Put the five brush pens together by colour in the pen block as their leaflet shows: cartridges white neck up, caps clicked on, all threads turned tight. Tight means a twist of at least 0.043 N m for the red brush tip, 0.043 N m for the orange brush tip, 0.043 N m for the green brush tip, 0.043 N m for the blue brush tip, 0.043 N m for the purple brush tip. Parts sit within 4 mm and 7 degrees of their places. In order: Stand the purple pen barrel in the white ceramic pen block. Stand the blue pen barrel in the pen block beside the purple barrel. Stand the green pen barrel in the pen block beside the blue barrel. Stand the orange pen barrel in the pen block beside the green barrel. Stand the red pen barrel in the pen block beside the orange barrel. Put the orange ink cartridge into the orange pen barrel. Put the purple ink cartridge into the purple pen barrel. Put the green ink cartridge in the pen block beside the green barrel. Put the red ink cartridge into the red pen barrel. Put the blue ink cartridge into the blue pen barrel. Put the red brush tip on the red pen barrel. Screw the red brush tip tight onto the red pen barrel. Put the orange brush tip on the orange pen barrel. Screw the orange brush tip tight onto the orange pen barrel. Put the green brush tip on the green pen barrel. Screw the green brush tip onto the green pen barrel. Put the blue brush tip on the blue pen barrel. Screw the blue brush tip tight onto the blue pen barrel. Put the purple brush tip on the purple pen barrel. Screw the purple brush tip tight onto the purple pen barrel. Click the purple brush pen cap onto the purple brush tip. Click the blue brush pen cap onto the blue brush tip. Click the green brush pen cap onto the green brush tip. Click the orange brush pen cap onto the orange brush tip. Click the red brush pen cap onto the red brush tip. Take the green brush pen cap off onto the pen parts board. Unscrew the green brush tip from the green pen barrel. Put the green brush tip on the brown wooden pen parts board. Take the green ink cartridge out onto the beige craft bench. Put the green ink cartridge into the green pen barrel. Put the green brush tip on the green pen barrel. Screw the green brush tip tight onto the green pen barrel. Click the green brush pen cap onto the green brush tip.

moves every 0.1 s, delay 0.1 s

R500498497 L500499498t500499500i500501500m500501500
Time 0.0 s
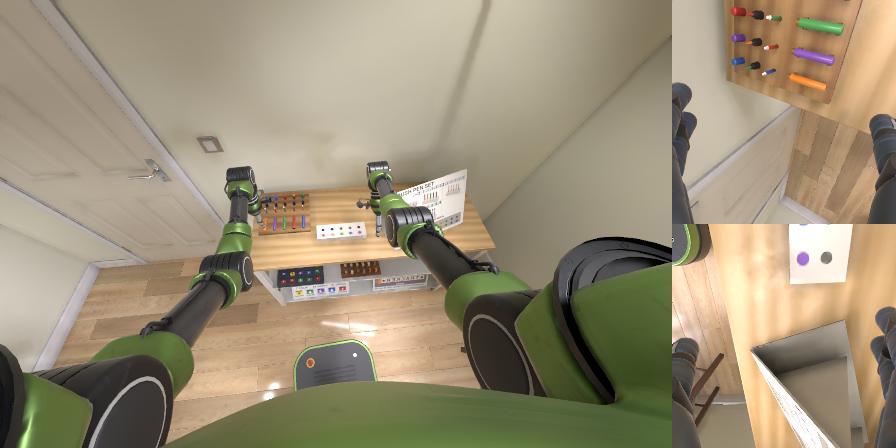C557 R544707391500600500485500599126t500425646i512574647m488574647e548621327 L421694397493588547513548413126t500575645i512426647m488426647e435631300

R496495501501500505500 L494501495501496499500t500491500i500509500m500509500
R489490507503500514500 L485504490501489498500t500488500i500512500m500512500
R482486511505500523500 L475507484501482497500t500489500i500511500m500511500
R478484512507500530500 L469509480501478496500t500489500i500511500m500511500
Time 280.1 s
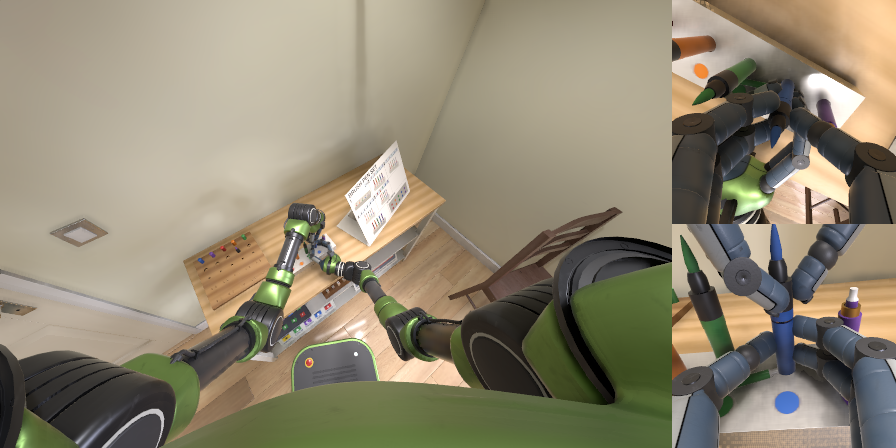C557 R480718366442510580581500559008t500487645i512512646m488512645e548655270 L480707368493599491553512584005t500512644i512488646m488490646e454649274

L501499498499525500500
L501499497499542500500i500506498
L501499497499553500500
L501499497499556500500t500494498i500507498
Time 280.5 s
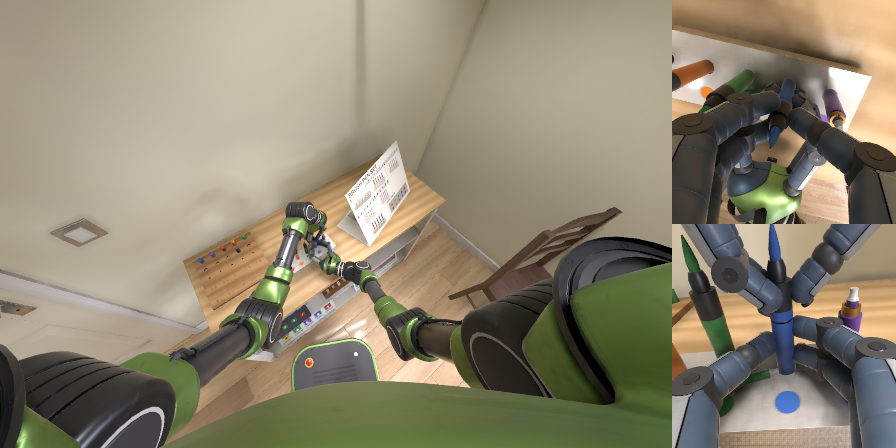C557 R480718366441510580581500559008t500487645i512512645m488512645e548655270 L480707367489599493579513560005t500511644i512489646m488490646e453648275

L501499498499557500500t500492497i500508497m500506498
L501499498499557500500t500491496m500507497
L500499497499558500500t500491496i500509496m500508497
L500499497499558500500t500491496
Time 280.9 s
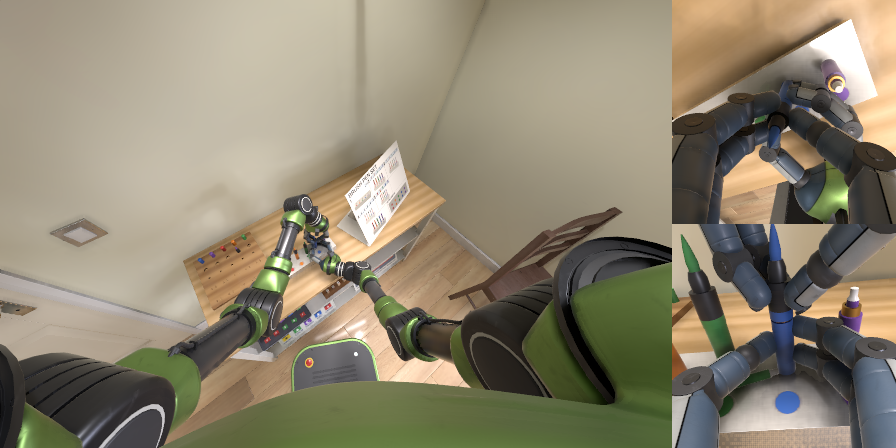C557 R480718365442510580581500559008t500487645i512512645m488512645e548655270 L480707367486599500599514502004t500511644i512489646m488490646e453645281

L499498497499557500500t500491496i500509497
L499498497498554500500t500493497i500507498m500506498
L500499498498540500500t500498499i500502499m500502499
L500499499499523500500t500501500i500499500m500499500
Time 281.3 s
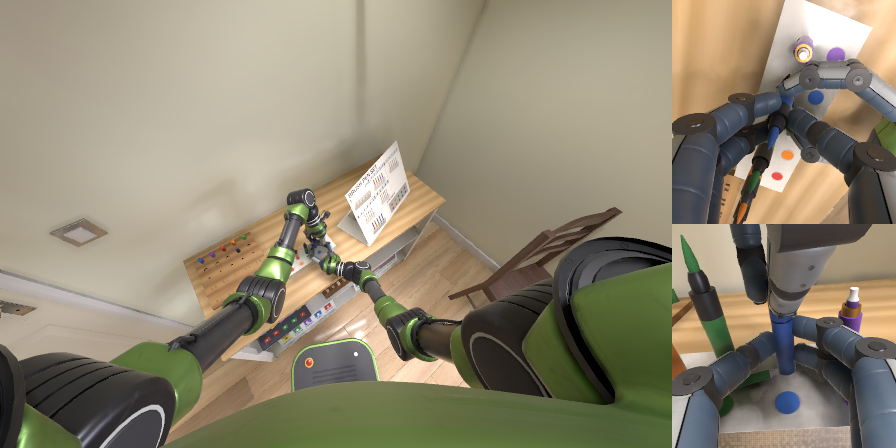C557 R480718365442510580581500559008t500487645i512512645m488512645e548655270 L480707366490599509571513431004t500511644i512489646m488490646e455641288

L500498500500507500500t500502500i500498500m500498500
L499498500500495500500t500503500i500497500m500497500
L499498501500476500500t500504500i500496500m500496500
L500499501501458500500t500505501i500495500m500493500
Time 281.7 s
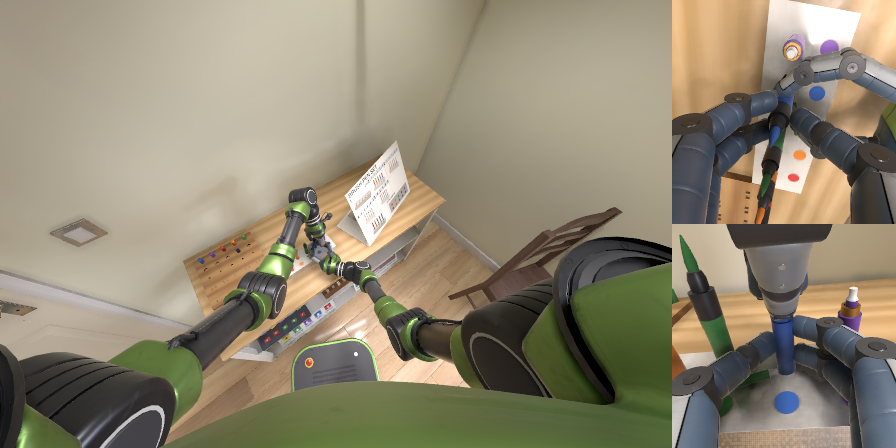C557 R480718365442510580581500559008t500487645i512512646m488512645e548655270 L480707366491599509564513424009t500513644i512487646m488488646e456640290

L500499500501446500500t500505501
L500500499501443499500
L500499500501443499500
L500500500501443499500i500499500
